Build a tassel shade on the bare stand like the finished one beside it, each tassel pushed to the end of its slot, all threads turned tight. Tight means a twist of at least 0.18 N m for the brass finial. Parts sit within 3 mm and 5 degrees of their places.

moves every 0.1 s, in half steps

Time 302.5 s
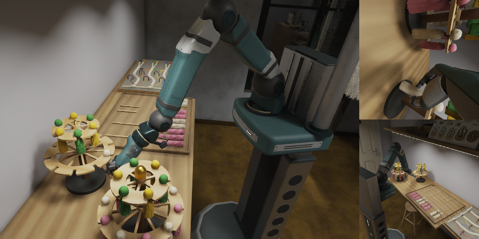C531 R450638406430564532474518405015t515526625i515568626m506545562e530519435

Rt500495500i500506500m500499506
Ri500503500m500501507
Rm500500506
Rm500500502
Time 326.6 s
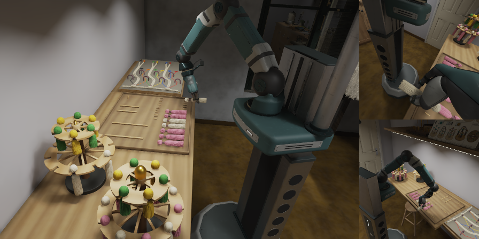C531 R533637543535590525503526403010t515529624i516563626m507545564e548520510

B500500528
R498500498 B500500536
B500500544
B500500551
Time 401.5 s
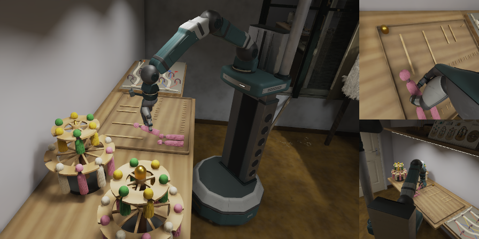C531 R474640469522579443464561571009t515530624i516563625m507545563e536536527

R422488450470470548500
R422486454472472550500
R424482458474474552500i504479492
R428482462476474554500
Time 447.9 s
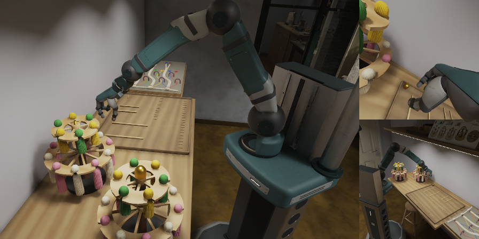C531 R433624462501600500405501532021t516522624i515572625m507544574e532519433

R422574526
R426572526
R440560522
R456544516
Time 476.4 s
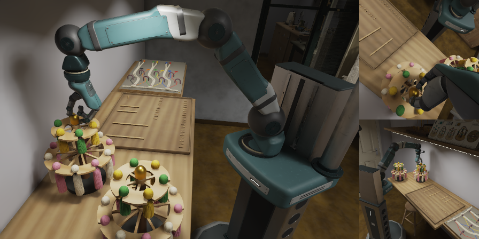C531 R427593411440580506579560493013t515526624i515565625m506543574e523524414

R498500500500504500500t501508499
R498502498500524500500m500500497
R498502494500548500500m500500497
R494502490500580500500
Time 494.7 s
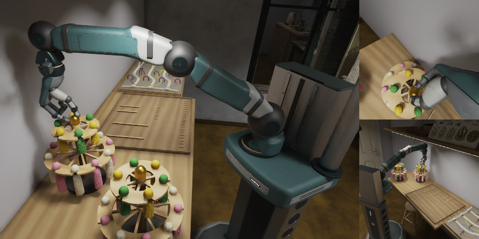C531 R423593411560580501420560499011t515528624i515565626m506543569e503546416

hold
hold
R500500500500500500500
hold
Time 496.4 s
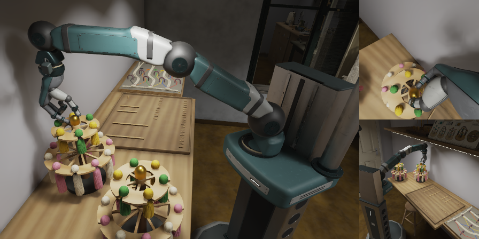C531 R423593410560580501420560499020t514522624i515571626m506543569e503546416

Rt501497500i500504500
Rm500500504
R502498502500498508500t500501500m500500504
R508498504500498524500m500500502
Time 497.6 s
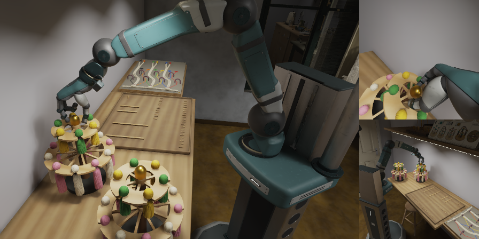C531 R426595411500600500400500498022t515521624i515573626m507544574e538515417

hold
Rt500505500i500493500
hold
Rt500505500i500493500
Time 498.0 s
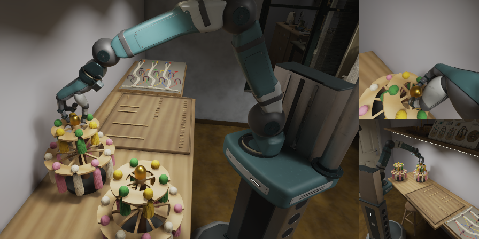C531 R425595411500600500400500498016t515525624i515568626m507544574e538515417

Rt500505500i500498499
Rt500504500
Rt500504500
Rt500502499i501494499
Rt500506498i501489498m500499498
Rt501511497i502485497m500500497
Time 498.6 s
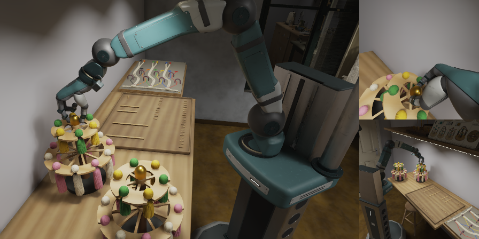C531 R425596411500600500400500498012t515528624i515567626m507544574e538515417

Rt501512497i502485496
Ri502485496m500500497
Rm500500497
Rm500500497
Rm500500497
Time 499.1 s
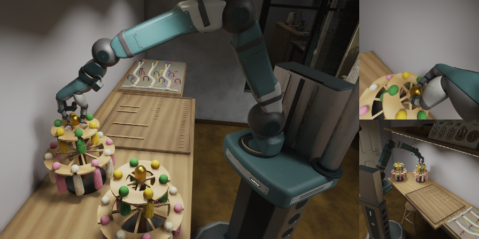C531 R425596411500600500400500498012t515529624i515566626m507544569e538515417

hold
Rm500500497
hold
Rm500500497
hold
Rm500500497
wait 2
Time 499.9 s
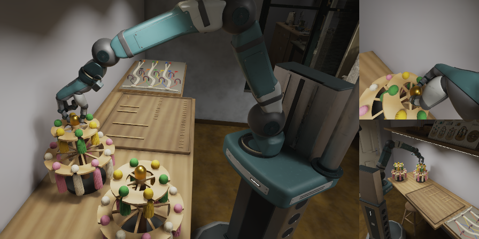C531 R425596411500600500400500498012t515529624i515566626m507544563e538515417

hold
Rt500508498i501492498m500500501
Rt500497500i500503500m500500502
Rt499495500i501505500m500500503
Rt493496500i506503500m500500503
Rt487501500i512498500m500500503
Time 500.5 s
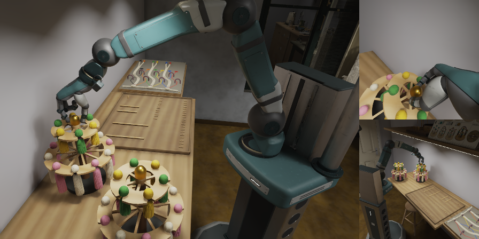C531 R425596411500600500400500498017t514525624i516570626m507544565e538515417

Rt484506500i515494500
Rt488508500i511492500m500500502
Rt497510500i503491499
Rt506513499i496488497
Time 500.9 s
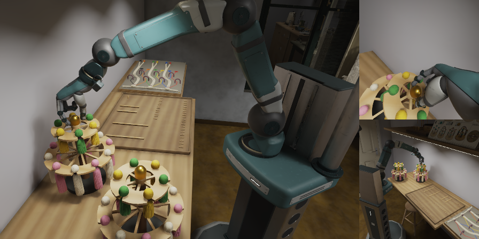C531 R425596411500600500400500498007t498532624i531563626m507544568e538515417

Rt511515498i493486496m500500501
Rt512508499i494489497
Rt512507499i494490497m500500501
Rt513507498i494490496
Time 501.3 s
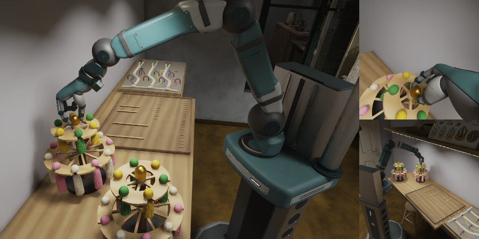C531 R425596411500600500400500498003t502535624i528561626m507544569e538515417

Ri493490496
Rt513510497i493489496
Rt513511497i493489496
Rt513512496i494488496m500500501
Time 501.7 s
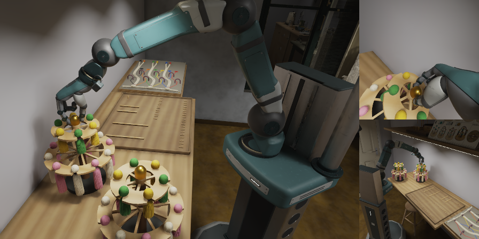C531 R425596411500600500400500498008t506531624i522564626m507544569e538515417

Rt513513496
Ri497486496
Rt506498500i496501500
Rt505496500i497504500
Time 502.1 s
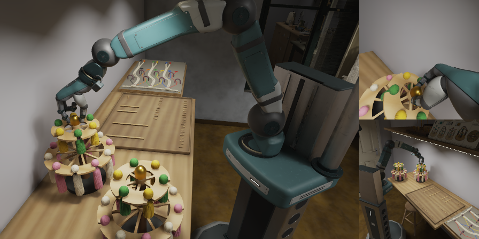C531 R425596411500600500400500498011t511529624i516566626m507544570e538515417

Rt504495500i499505500
Rt497497500i504503500
Rt490500500i510500500
Rt485505500i515495500
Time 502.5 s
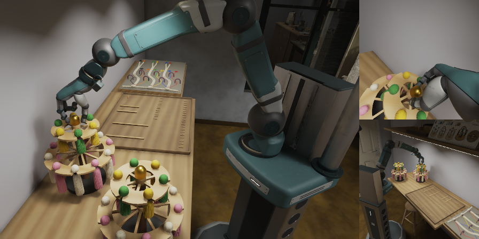C531 R425596411500600500400500498018t511525625i519571626m507544570e538515417

Rt486508499i514493499
Rt493509500i507491499
Rt503511499i498489498
Rt510514499i493486497
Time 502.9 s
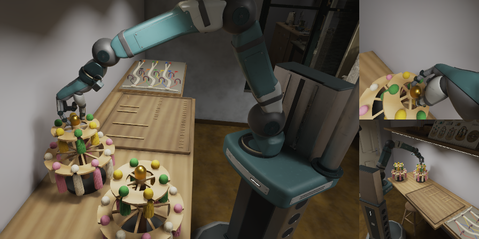C531 R425596411500600500400500498004t499534624i531561625m507544570e538515417

Rt513510499i493489497
hold
Ri494490496
Rt512508498i493490496
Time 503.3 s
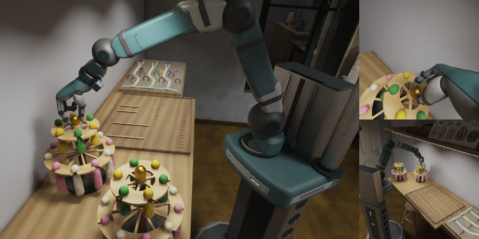C531 R425595411500600500400500498003t502535624i528561626m507544570e538515417

R500500502t513509497
Rt515509497i493489496
Rt515510497i493489496
Rt516511497
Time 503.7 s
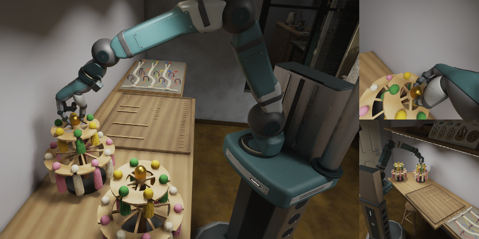C531 R425596411500600500400500498007t504531624i522564626m507544570e538515417

Rt515513496i496488496
Rt509499500i496502500
Rt508497500i497504500
Rt504495500i498505500
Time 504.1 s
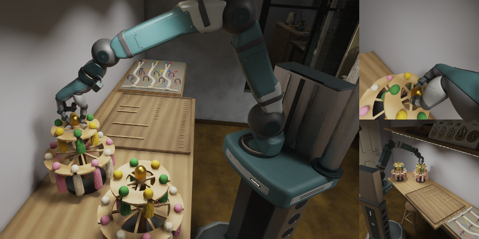C531 R425596410500600500400500498013t514528624i516568626m507544570e538515417

Rt499496500i501503500
Rt492498500i507501500
Rt486503500i512497500
Rt485507500i514493500
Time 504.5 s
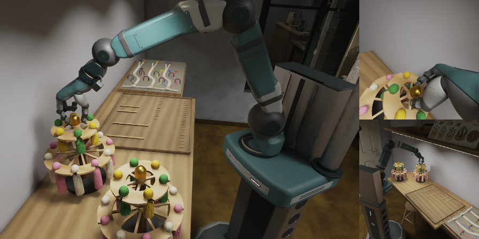C531 R425596411500600500400500498017t508525624i522570626m507544570e538515417

Rt490509500i509492499
Rt499511499i502490498
Rt508514499i495487497
Rt511514498i493486496
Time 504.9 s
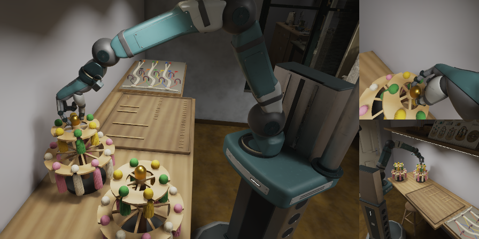C531 R425596411500600500400500498002t500536624i530560625m507544570e538515417

Rt512508499i494490497
Ri494490497
hold
hold
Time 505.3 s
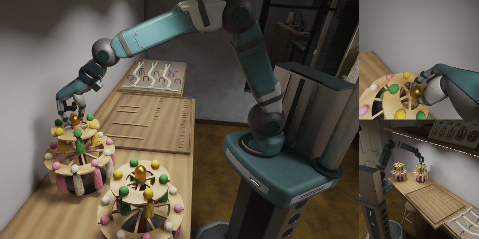C531 R425596411500600500400500498002t501535624i528561626m507544570e538515417

Rt512508499i494490496
Rt513508498
hold
Rt514509498i496490496
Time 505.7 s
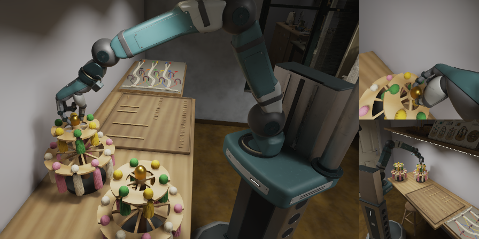C531 R425596411500600500400500498004t501534623i525561626m507544570e538515417

Ri496490496
Rt510510498i497491496
Rt504502500i499499499
Rt500496500i502505500
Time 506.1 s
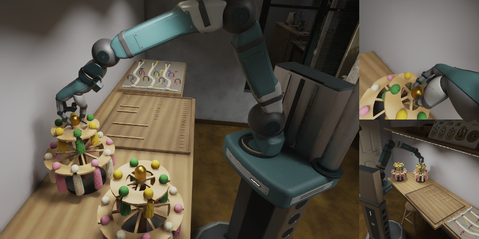C531 R425596410500600500400500498007t504531624i524563625m507544570e538515417

Rt500495500i501506500
Rt503495500i498505500
Rt507495500i494504500
Rt510497500i491503500
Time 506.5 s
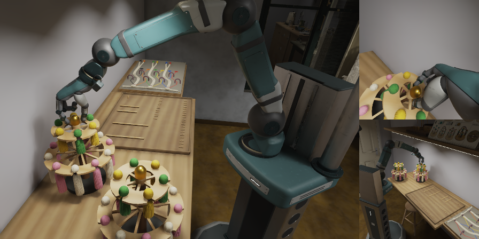C531 R425596411500600500400500498016t507526624i523569625m507544570e538515417

Rt499500500i501500500
Rt500500501i499500500m500500501
Rt503498500i497500500m499500504
Rt506498500i496500500
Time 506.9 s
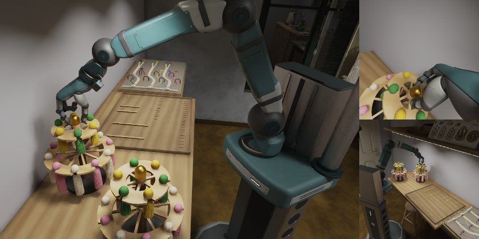C531 R425596411500600500400500498018t511525625i519570625m507544571e538515417

Rt504507500i496498500
Rt501505500i498496500m500500501
Rt501505500
Rt501500500i500495500
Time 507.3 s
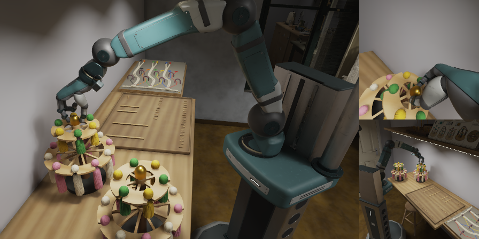C531 R425596411500600500400500498013t515528625i515568626m506544574e538515417

Rt501504499i501496499
Rt501510497i501491497m500500498
Rt501516496i502486496m500500497
Rt501516496i502485496m500500497
Rm500500497
Rm500500497
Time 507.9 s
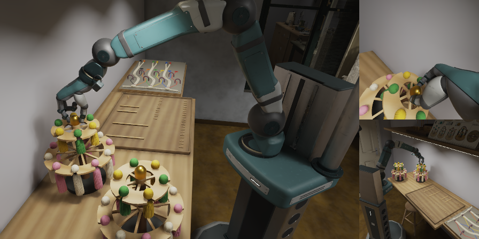C531 R425596411500600500400500498011t515530624i516567625m506544570e538515417

Rm500500497
Rm500500497
hold
Rm500500497
hold
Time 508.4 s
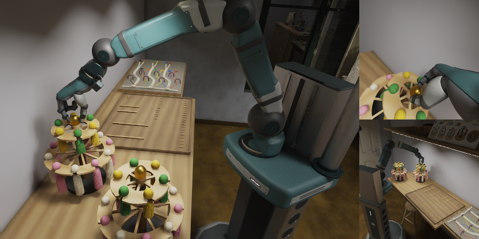C531 R425596411500600500400500498011t515530624i516567625m506544566e538515417

Rm500500497
hold
hold
Rm500501499
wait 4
Rt501513497i501488497m500500501
Rt500499500i500501500m500500502
Rt499495500i501505500m500500503
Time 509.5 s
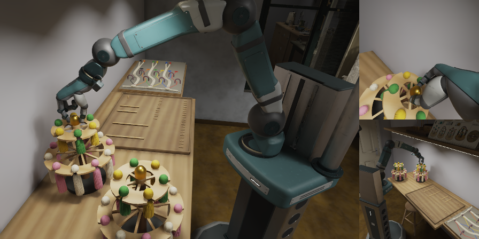C531 R425596411500600500400500498013t515529625i515568625m506545564e538515417

Rt495496500i506504500
Rt488500500i511500500m500500502
Rt485506500i514494500m500500502
Rt487508500i512492500
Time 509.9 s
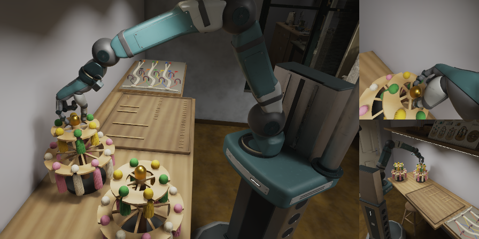C531 R425595411500600500400500498013t502529625i528567625m506545567e538515417

Rt496510499i504491499m500500502
Rt506514499i496488497
Rt513516498i492484496
Rt514510499i493488496m500500501
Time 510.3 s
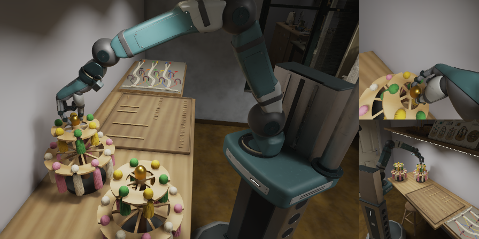C531 R425595411500600500400500498001t501537624i529560625m506545569e538515417

Rt514509499
Ri493488495
Rt514510497
Rt515511497i493488495
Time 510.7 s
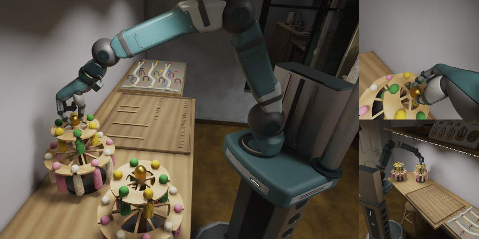C531 R425596411500600500400500498003t501535624i526561625m506545569e538515417

Rt517512496
Ri494488495
Rt518514496i494488495m500500501
hold
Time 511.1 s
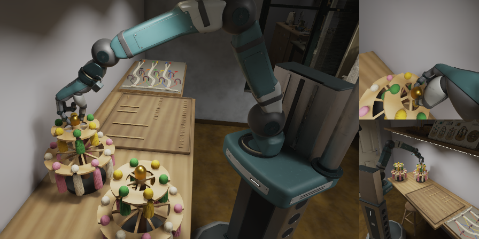C531 R425596410500600500400500498007t502533623i520564625m506545570e538515417

Rt512497501i495504500
Rt510494501i498505500
Rt508493501i499506500
Rt501497500i503503500
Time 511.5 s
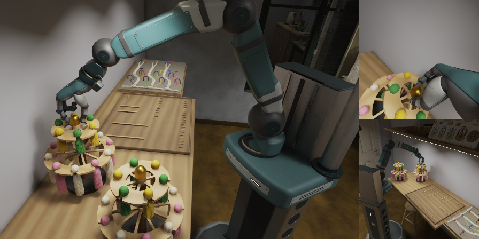C531 R425595411500600500400500498016t512526624i517570625m506545570e538515417

Rt493500500i508500500
Rt488505500i513495500
Rt487508500i513493500
Rt493509500i507492500
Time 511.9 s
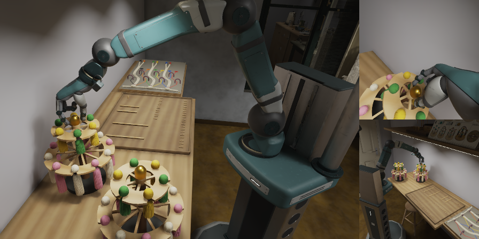C531 R425595411500600500400500498010t499530625i531566625m506545570e538515417

Rt502512499i498489498
Rt511515498i492485496
Rt513515498i491484495
Rt514509499i493488496
Rt514509499
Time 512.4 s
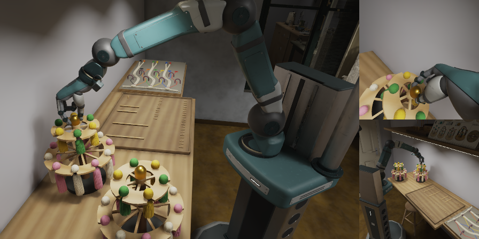C531 R425596411500600500400500498001t501536625i528561625m506545570e538515417

Rt514510498i494489495
Rt514511498
Rt515511497i494488495
Rt515512497i494488495
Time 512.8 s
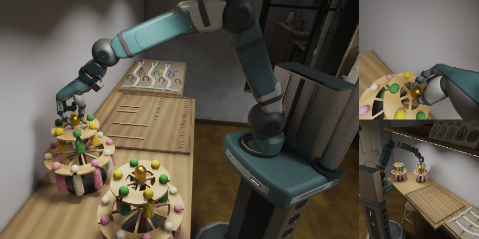C531 R425596411500600500400500498004t502535624i526562625m506545570e538515417

Rt515512496
Rt515513496i495488495
hold
Rt506496501i499504500
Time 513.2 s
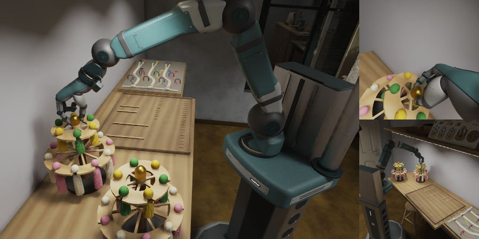C531 R425596411500600500400500498006t502533623i522563625m506545570e538515417

Rt505494501i501507500
Rt503495501i502506500
Rt497499500i504502500
Rt493503500i507497500
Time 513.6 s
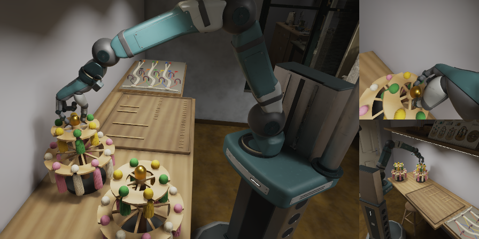C531 R425595411500600500400500498015t506527624i524569625m506545570e538515417

Rt491506500i508494500
Rt494507500i506494500
Rt501509500i500492499
Rt509513499i494487497
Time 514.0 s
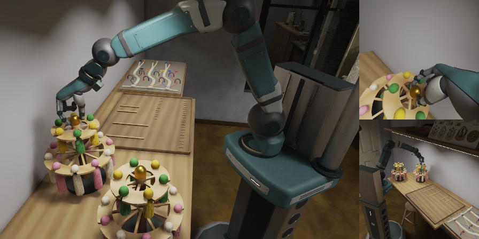C531 R425596411500600500400500498005t498534624i532562625m506545570e538515417

Rt513516498i491484496
Rt515510499i493488496
Rt514509499
Ri494488496
hold
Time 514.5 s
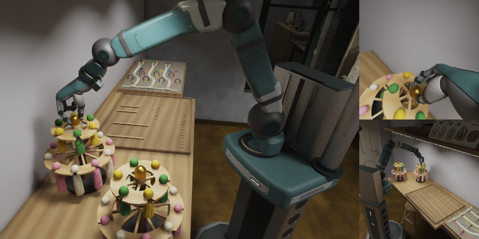C531 R425595411500600500400500498002t502536625i529561625m506545570e538515417

Rt514510498
Rt514511498i494488495
hold
hold
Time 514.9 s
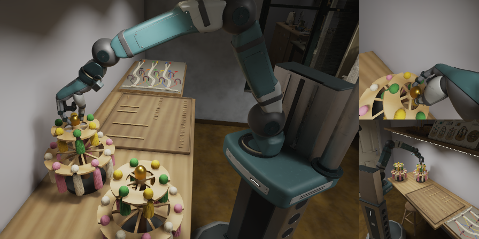C531 R425595411500600500400500498004t502534624i526562625m506545570e538515417

Rt514512497i495488495
Rt502499500i500502500
Rt500496500i502504500
Rt499496500i503505500
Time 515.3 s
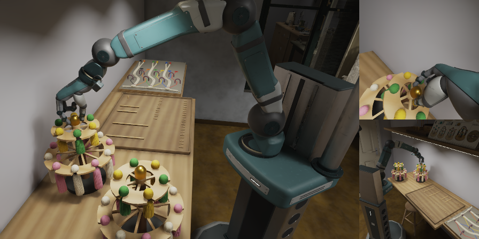C531 R425596411500600500400500498009t502531624i527565625m506545570e538515417

Rt498498500i503502500
Rt497501500i504500500
Rt496503500i504497500
Rt496504500i504497500
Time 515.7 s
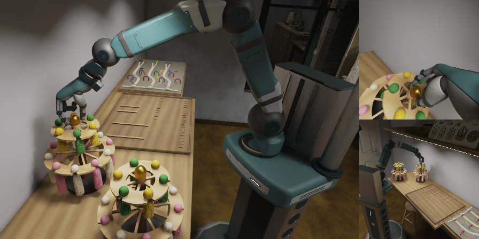C531 R425596411500600500400500498008t498532624i531565625m506545570e538515417

Rt500506500i500495499
Rt507510500i495490498
Rt513515499i492485496
Rt515510499i492488496
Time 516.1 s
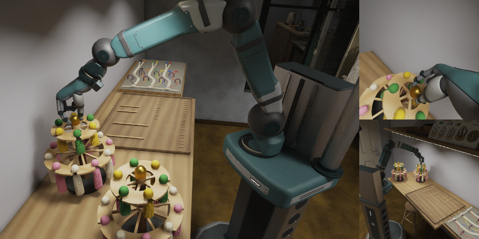C531 R425595411500600500400500498001t500537625i530560625m506545570e538515417

hold
Ri494489496
hold
Rt514510499
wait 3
Ri495489496
Rt511514497i494486495
Rt507509499i497491497
